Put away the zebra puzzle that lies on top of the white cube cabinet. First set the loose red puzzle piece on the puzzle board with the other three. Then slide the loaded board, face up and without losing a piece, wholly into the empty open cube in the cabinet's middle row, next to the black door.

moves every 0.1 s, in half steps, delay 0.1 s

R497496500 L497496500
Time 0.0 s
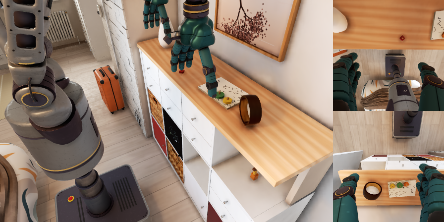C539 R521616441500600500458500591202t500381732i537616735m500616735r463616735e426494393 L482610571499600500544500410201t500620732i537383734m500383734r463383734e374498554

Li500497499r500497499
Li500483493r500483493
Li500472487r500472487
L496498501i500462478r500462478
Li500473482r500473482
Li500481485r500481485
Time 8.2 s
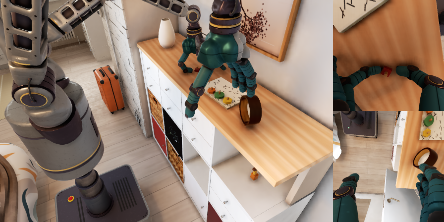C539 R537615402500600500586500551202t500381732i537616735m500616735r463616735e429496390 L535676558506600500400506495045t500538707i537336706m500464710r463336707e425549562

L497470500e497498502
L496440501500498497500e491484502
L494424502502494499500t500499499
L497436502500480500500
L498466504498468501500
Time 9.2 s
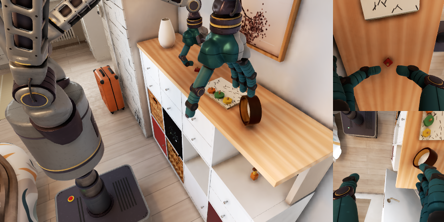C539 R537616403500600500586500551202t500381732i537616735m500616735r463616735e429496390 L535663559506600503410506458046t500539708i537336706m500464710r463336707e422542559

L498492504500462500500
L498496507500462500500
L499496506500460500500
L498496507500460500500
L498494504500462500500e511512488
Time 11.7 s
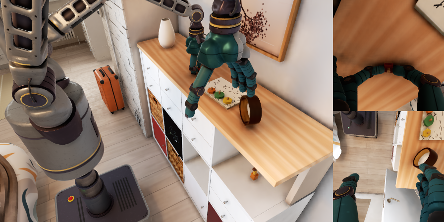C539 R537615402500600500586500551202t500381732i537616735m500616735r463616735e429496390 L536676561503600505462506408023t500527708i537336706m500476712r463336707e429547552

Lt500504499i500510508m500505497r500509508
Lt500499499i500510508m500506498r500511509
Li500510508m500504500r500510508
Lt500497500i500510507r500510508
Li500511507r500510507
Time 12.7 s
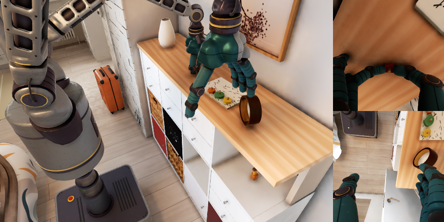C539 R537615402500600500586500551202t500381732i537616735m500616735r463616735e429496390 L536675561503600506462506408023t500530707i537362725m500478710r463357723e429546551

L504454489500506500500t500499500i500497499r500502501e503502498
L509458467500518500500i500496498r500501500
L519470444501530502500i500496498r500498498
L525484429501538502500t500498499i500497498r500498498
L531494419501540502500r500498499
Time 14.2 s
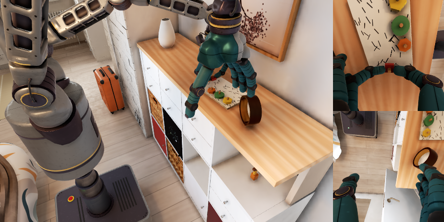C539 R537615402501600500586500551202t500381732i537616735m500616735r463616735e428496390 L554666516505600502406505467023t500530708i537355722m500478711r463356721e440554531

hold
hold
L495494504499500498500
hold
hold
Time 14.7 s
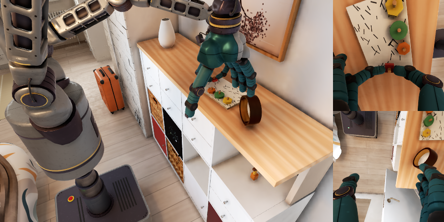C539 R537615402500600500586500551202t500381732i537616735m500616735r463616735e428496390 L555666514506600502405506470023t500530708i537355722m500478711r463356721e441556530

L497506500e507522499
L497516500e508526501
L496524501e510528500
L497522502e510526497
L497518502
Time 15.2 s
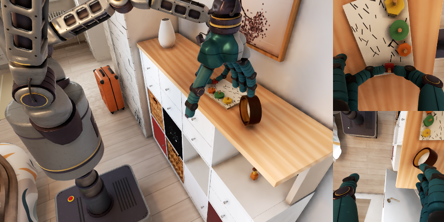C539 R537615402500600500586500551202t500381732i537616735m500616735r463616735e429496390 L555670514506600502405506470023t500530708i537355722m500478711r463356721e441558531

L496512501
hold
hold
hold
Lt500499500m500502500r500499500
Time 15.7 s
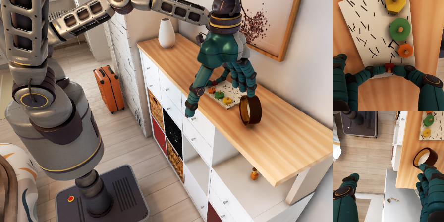C539 R537615402500600500586500551202t500381732i537616735m500616735r463616735e428496390 L555672514506600502405506470023t500529707i537355722m500478711r463356721e442559531

Lm500501500r500499500
Lt500501500m500499500r500501500
Lt500502500r500501500
Lt500503500m500498499
Lt500503500m500498499
Lt500507501i500497498m500492500r500496498
Lt500511502i500489492m500489500r500488492
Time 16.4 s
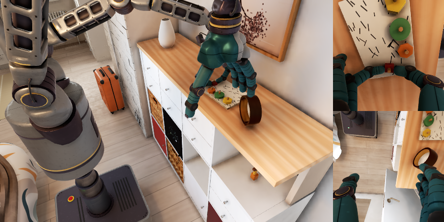C539 R537615402500600500586500551202t500381732i537616735m500616735r463616735e428496390 L555673514506600502405506470027t500531707i537355722m500476711r463356721e442559531

Lt500511502i500485489r500486490
Lt500510502i500486489r500487490
Lt500507502i500491492r500491493
Lt500505502i500495495r500494495
Li500496497
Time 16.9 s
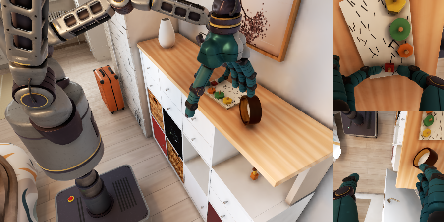C539 R537615402500600500586500551202t500381732i537616735m500616735r463616735e428496390 L555672514506600502405506470048t500542708i537340710m500465711r463340710e442559531

Lt500502502
R498496504 L496498501t500501502r500499499
R501498514 L496486501t500500502
R506498531 L496468501t500500502
R511500555 L497440502t500498500
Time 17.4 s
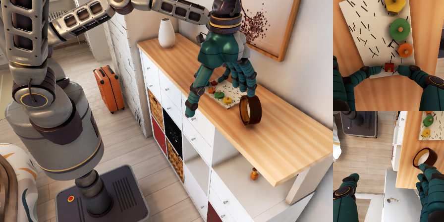C539 R537616403500600500586500550202t500381732i537616735m500616735r463616735e429496390 L555672514505600502405505470050t500543709i537336707m500465711r463336707e442559531

R517502576498500501500 L492418503t500495498
R523506597 L476410509t500495498
R529506604500500500500 L454416519
R529506610 L427438530
R528506608 L403458539t500498500
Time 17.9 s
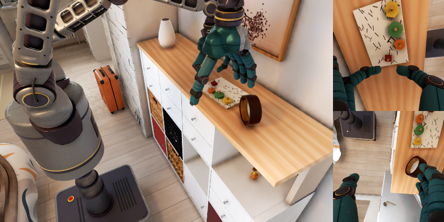C539 R544618425499600499587501550202t500381732i537616735m500616735r463616735e440501401 L550653516507600502405507470045t500539708i537336707m500465711r463336707e432541536

R528506608 L391474543e433432564
R529506607 L389478547
R532506608 L391482546
R532508608 L391484546
R532508608 L389484547
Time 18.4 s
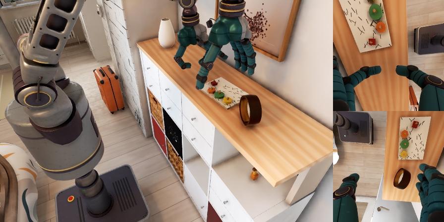C539 R552620450498600499587502550202t500381732i537616735m500616735r463616735e450507412 L526648526509600502405509470044t500537708i537336707m500465711r463336707e415524548

R529508607 L389482547
R529506607 L389482547
R529508607 L389482547
R529516604 L389484547
R527528598 L391484546
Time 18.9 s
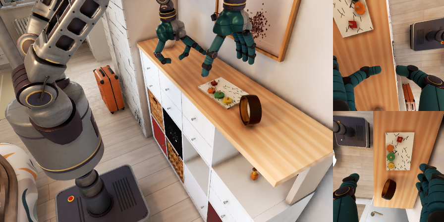C539 R560622477498600499587502550202t500381732i537616735m500616735r463616735e461518430 L499644537509600502405509470044t500537708i537336707m500465711r463336707e392509556

R524548581 L391484546e426474523
R519566562 L392482545e424476520
R511582537 L391482546e424476514
R504586518 L391482543e424476507
R500586503 L390482544
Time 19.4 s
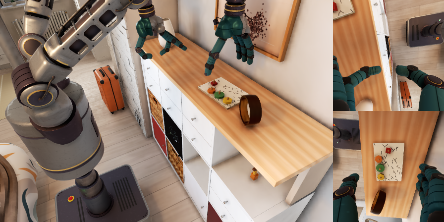C539 R566636496498600499586503550202t500381732i537616735m500616735r463616735e469533444 L473641549509600502405509470044t500537708i537336707m500465711r463336707e368499560

R498580497 L391484543
R498562497 L392484545
R499542496 L392484545
R499518496 L392484545
L394484543
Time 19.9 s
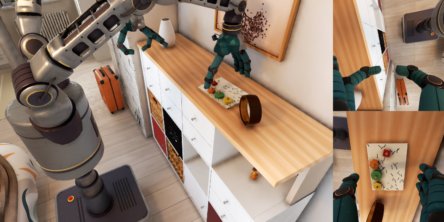C539 R566655497499600499586501550202t500381732i537616735m500616735r463616735e472537445 L446637560508600502405508470044t500537708i537336707m500465711r463336707e343491556

L400484541
L411484535
L433488528
L454492519
L477496510
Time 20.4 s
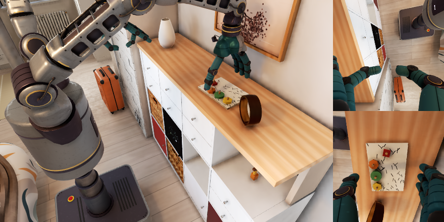C539 R566655497500600500586500550202t500381732i537616735m500616735r463616735e472537445 L423634569508600501405508470044t500537708i537336707m500465711r463336707e323487547

hold
R498496497
hold
hold
hold
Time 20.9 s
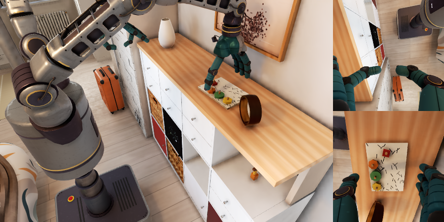C539 R567655497500600500586500550202t500381732i537616735m500616735r463616735e472537444 L420634571506600501405506470044t500537708i537336707m500465711r463336707e322487547

hold
R501498494 L498496497
R499498493 L499496496
hold
hold
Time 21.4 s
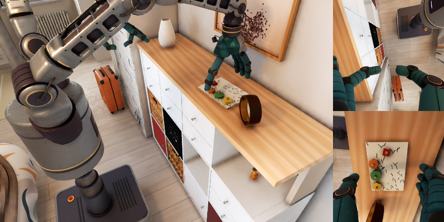C539 R567656496500600500586500550202t500381732i537616735m500616735r463616735e472537444 L420634571506600501405506470044t500537708i537336707m500465711r463336707e322487547

hold
R496506498t500504500i500496500m500496500r500496500
R495520497t500506502i500497501m500497501r500497501
R493542495t500501500i500499500m500499500r500499500
R493552495t500504502i500498501m500498501r500498501
R492554493t500512504i500493502m500493502r500493502
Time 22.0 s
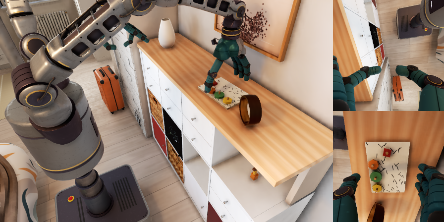C539 R566660496500600500586500550201t500385733i537614735m500614735r463614735e473538444 L420634571506600501405506470044t500537708i537336707m500465711r463336707e322487547

R493548495t500501500i500501500m500501500r500501500
R495532497t500506502i500497501m500497501r500497501
R496520498502502499500t500493496i500503498m500503498r500503498
R498510497t500501500i500499500m500499500r500499500
R498510497t500507502i500496501m500496501r500496501
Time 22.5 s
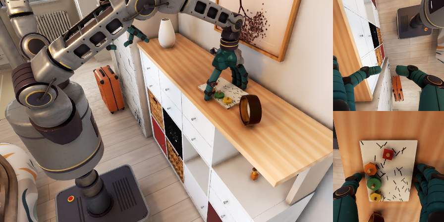C539 R565671495500600500587500550193t500390735i537611736m500611736r463611736e474541445 L420634571506600501405506470044t500537708i537336707m500465711r463336707e322487547

R498508497500500500500t500508502i500495501m500495501r500495501
Rt500505501i500497500m500497500r500497500
Rt500502500i500499500m500499500r500499500
Rt500499500i500501500m500501500r500501500
Rt500498500i500502500m500502500
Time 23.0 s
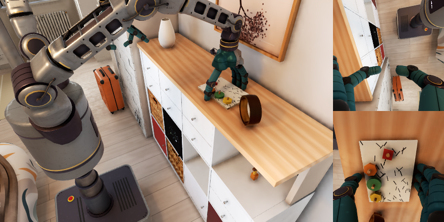C539 R565671495500600500587500550191t500390734i537609736m500609736r463609735e475541445 L420634571506600501405506470044t500537708i537336707m500465711r463336707e323487547

R498506497t500506501i500498500m500497500r500497500
R498498497t500516503i500492502m500492502r500491502
R496494495t500526505i500486503m500486503r500486503
R498496497t500525504i500487503m500487503r500487503
Rt500519503r500491502
Rt500514501i500494501m500494501r500493501
R499502498t500514500i500493500m500493500
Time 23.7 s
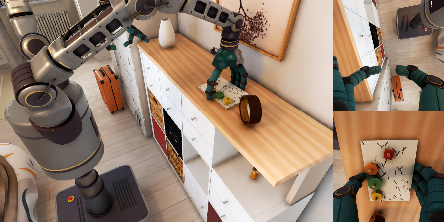C539 R565670495499600500587501550166t500405737i537599738m500599738r463600738e475541445 L420634571506600501405506470044t500537708i537336707m500465711r463336707e322487547

Rt500515500i500491500m500491500r500491500
Rt500517500i500490500m500490500r500489500
Rt500519500i500489500m500489500r500488500
Rt500521501i500488501m500488501r500488501
Rt500522501i500488501m500487501r500487501
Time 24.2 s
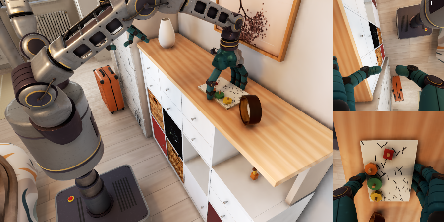C539 R565671495499600500587501550164t500405734i537597736m500598736r463598736e475541445 L420634571506600501405506470044t500537708i537336707m500465711r463336707e322487547

Rt500523501i500487501m500487501r500486501
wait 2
R495496497500502500500
R491494495500508500500
R487494493500514500500
R483494491500518500500
R478494492500524500500
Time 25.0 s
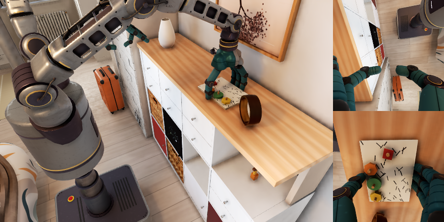C539 R564671494500600500589500545164t500404734i537596735m500597735r463597735e474539444 L420634571506600501405506470044t500537708i537336707m500465711r463336707e322487547

R473494491500528500500
R471494490500532500500
R472494487500532500500
R472494487500532500500
R472494487500532500500
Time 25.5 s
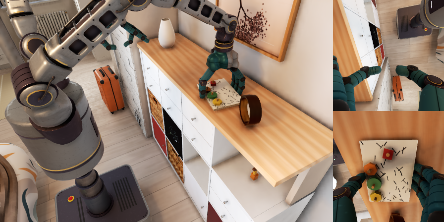C539 R558671492500600500598500521164t500404734i537596735m500597735r463597735e470533444 L420634571506600501405506470044t500537708i537336707m500465711r463336707e322487547

R472494487498532501500
R472494487500530503500
R471494490501530502500
R472494487500530500500
R470494488498532501500
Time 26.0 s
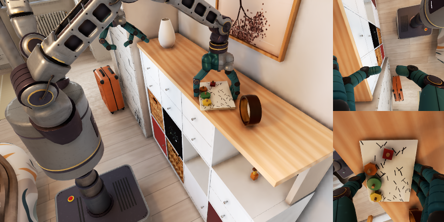C539 R551671489500600500600500492164t500404734i537596735m500597735r463597735e465527444 L420634571506600501405506470044t500537708i537336707m500465711r463336707e323487547

R472494487498532501500 L496498498502500499500
R472496487500530503500
R472496487500530503500
R472494487498530501500
R473494488500530500500 L499496498
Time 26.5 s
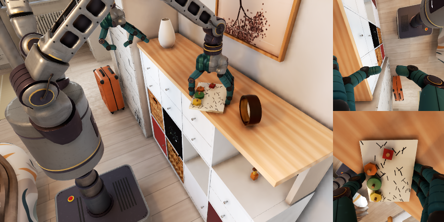C539 R545671486500600500593500464164t500404734i537596735m500597735r463597735e460521445 L420634571506600502405506470044t500537708i537336707m500465711r463336707e322487547

R471494490500530500500
R470496485500532503500
R470494488500530503500
R473494486498530501500
R471494490498530501500
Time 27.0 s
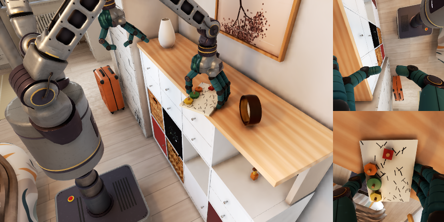C539 R538671484500600500579500439164t500404734i537596735m500597735r463597735e456517446 L420634571506600502405506470044t500537708i537336707m500465711r463336707e322487547

R473494488498530501500
R476496489498526501500
R480496491500520500500
R484496492500514500500
R491494495500510500500
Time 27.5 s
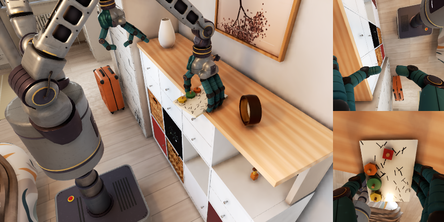C539 R532671481500600500561500421164t500404734i537596735m500597735r463597735e451513447 L420634571506600502405506470044t500537708i537336707m500465711r463336707e322487547

hold
R498496497
hold
hold
hold
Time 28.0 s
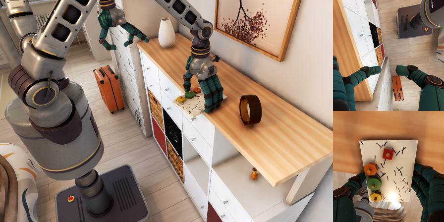C539 R531671481500600500558500418164t500404734i537596735m500597735r463597735e450512447 L420634571506600502405506470044t500537708i537336707m500465711r463336707e322487547

hold
hold
R498494501
hold
hold
R498496497
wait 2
R499496498t500512501i500495501m500494501r500494501
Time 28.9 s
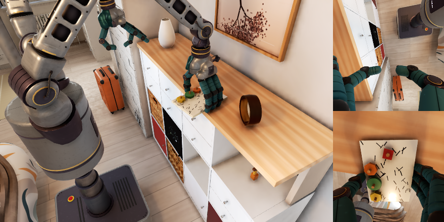C539 R531671481500600500558500418164t500404734i537596735m500597735r463597735e450512447 L420634571506600502405506470044t500537708i537336707m500465711r463336707e322487547

Rt500499500i500500501m500500501r500500501
Ri500501500m500501500r500501500
Rt500499500i500502500m500502500r500502500
Rt500498500i500502500m500502500r500502500
Rt500498500i500503500m500503500r500503500
Rt500492500i500507500m500507500r500507500
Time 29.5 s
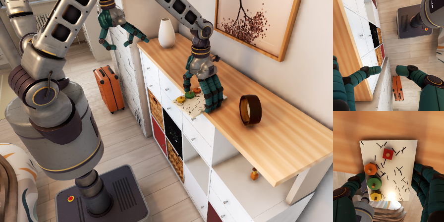C539 R531670481500600500558500418170t500401733i537599736m500599735r463600735e450512447 L420634571506600502405506470044t500537708i537336707m500465711r463336707e322487547

Rt500491499i500505499m500505499r500505499
Ri500504499
hold
Rm500501500r500501500
hold
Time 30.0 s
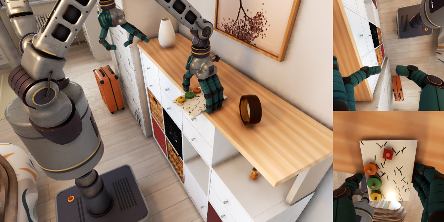C539 R531670481500600500558500418183t500393732i537605735m500605734r463605734e450513447 L420634571506600502405506470044t500537708i537336707m500465711r463336707e322487547

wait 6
R498492497
R495482497
R493468495
R491452495
R489440493
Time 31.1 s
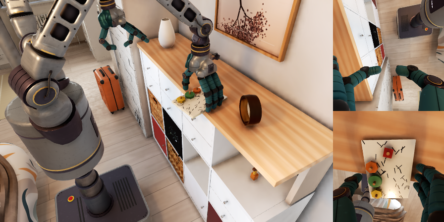C539 R530667481500600500558500418185t500392732i537605735m500606735r463606734e449511446 L420634571506600502405506470044t500537708i537336707m500465711r463336707e322487547

R488436494
R491446495
R492460496
R495476497
hold
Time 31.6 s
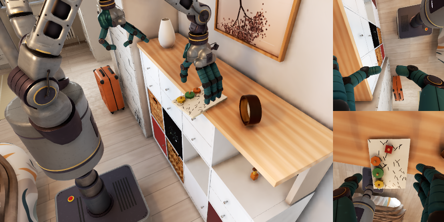C539 R528654480500600500558500418185t500392732i537605735m500606735r463606734e443505442 L420634571506600502405506470044t500537708i537336707m500465711r463336707e322487547

hold
R499498498
hold
R498496497500502500500t500503500i500497500m500497500r500497500
R494496487506504501500t500509500i500492500m500492500r500491500
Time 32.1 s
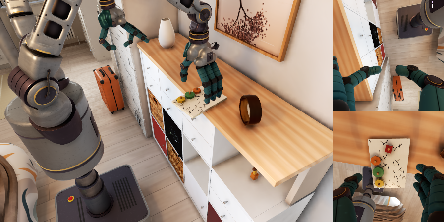C539 R528654480500600500558500418185t500392732i537605735m500605735r463606734e442504442 L420634571506600502405506470044t500537708i537336707m500465711r463336707e322487547

R490496475511506501500t500512500i500488500m500488500r500488500
R484496454521508504500i500488500m500489500r500488500
R474498439529512505500t500506500i500488500m500489500r500488500
R473498427535516505500t500504499i500488500m500488500r500488500
R470498424536516507500t500505499i500488500m500488500r500488500 L499496496
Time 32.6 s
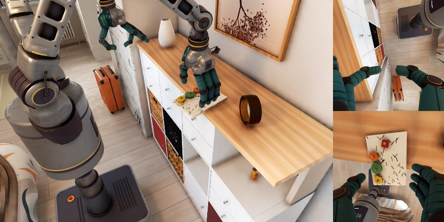C539 R524654471498599515552513415157t500404733i537589735m500590735r463589734e442501429 L420634571506600502405506470044t500537708i537336707m500465711r463336707e322487547

R470498424537516509500t500507499i500488500m500488500r500488500
R469498425537516509500t500509500i500488500m500488500r500488500
R469498425537516509500t500510500i500488500m500488500r500488500
R469498425537516509500t500510500i500488500m500488500r500488500
R469500425537516509500t500511500i500488500m500488500r500488500
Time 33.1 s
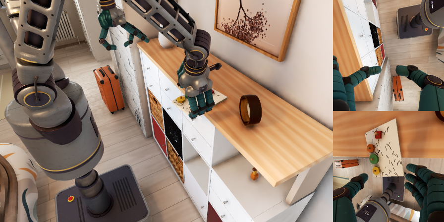C539 R517654454497590544539542418129t500415732i537571735m500572735r463571734e439500402 L420634571506600502405506470044t500537708i537336707m500465711r463336707e323487547

R467502427537516509500t500511500i500488500m500488500r500488500
R468504431536518507500t500511500i500488500m500488500r500488500
R469506435536518507500t500511500i500488500m500488500r500488500
R475512449536516507500t500511500i500488500m500488500r500488500 L496498501
R479520461536516510500t500512500i500488500m500488500r500488500
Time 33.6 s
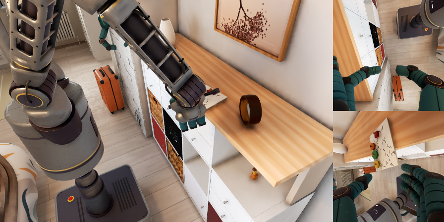C539 R510655438501571570524568431096t500430732i537553735m500554735r463553734e439504384 L420634570506600502405506470044t500537708i537336707m500465711r463336707e323487547

R484530474536516510500t500512500i500490500m500489500r500489500
R488536484536516507500t500512500i500495500m500495500r500495500
R491540492536516507500t500512500i500496500m500496500r500496500
R490542497536516507500t500512500i500498500m500498500
R492544499536516507500t500512500
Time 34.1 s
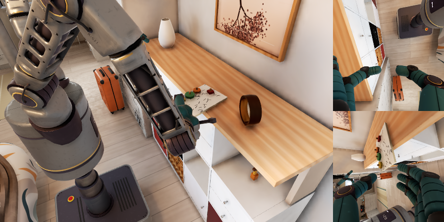C539 R507663434508547588511587452068t500446732i537542735m500542735r463542734e451519373 L420634570506600502405507470044t500537708i537336707m500465711r463336707e322487547

R491544502535518505500t500505499i500497499m500496499r500497499
R491544502535518505500t500501500i500500501m500499500r500499500
R491544505535518505500t500502500i500499500
R495538519533516507500t500510498i500496499m500496499r500496499
R500530536531516506500t500502500i500500499m500501500r500501500
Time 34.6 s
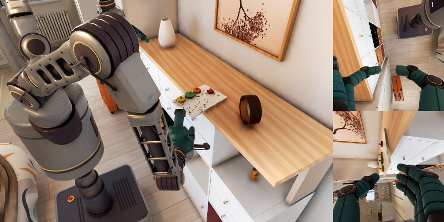C539 R507673434519519596502598480058t500454732i537540735m500540734r463540734e464545360 L420634570506600502405507470044t500537708i537336707m500465711r463336707e322487547

R505516547521512504500t500503500i500499500m500499500r500499500
R506506543511508501500t500498501i500503501m500503501r500503501 L497498502
R502496529
Rm500501500
R496496501
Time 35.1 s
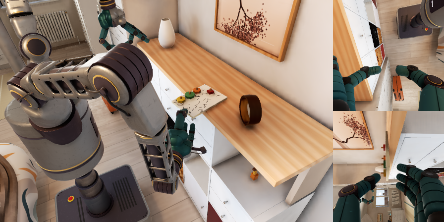C539 R509676443525506597499600494055t500457732i537540735m500540735r463540734e470560357 L420634570506600502405506470044t500537708i537336707m500465711r463336707e323487547

hold
hold
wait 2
R495496504
hold
hold
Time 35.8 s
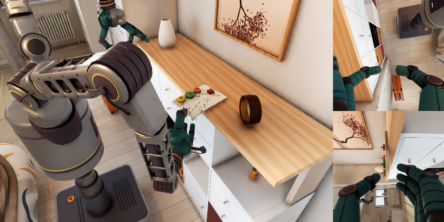C539 R508676443525507597498600493055t500457732i537540735m500540734r463541735e470560357 L420634570506600502405506470044t500537708i537336707m500465711r463336707e323487547

hold
R501496514t500505500i500494500m500495500r500494500
R504496530t500511500i500489500m500489500r500489500
R508494552500498500500t500511500i500489500m500488500r500488500
R513494564t500505499i500497499m500498499r500497499
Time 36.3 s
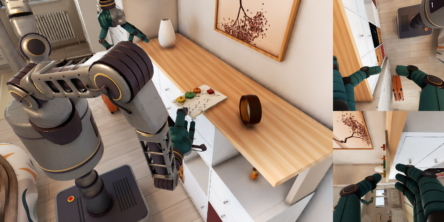C539 R509676447525507597498600494043t500463732i537534735m500534734r463534735e471560358 L420634570506600502405506470044t500537708i537336707m500465711r463336707e323487547

R516492572t500501500i500498500m500499500r500499500
R515494570t500501500i500499500m500499500r500499500
R511494555t500510497i500494499m500493499r500494499
R506494539t500501500i500498500m500499500r500499500
R502494519t500503500i500498500m500499500r500498500
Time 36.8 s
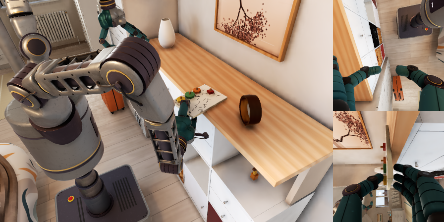C539 R513676463524506597498600494029t500470730i537528734m500528734r463528734e475561365 L420634570506600502405506470044t500537708i537336707m500465711r463336707e323487547

Rt500508498i500495499m500496499r500495499
Rt500500501i500499500m500500501r500499500
Rt500506498i500497499m500496499r500497499
Rt500495502i500503501m500502501r500503501
hold
Rt500495502
